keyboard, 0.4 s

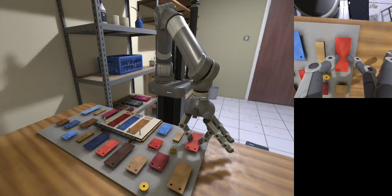R 193 362 488, 0 100 0, 85 0 -52, 22, tips 0 -23 177, 30 124 158, 0 22 179, -30 124 158. Base. Camera 408, -1 35 94, 100 3 0

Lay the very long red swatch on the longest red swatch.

> a1 r9 w1 x15 thumb 0 -1 -1 index 0 -2 1 middle 0 2 -1 ring 0 -2 1
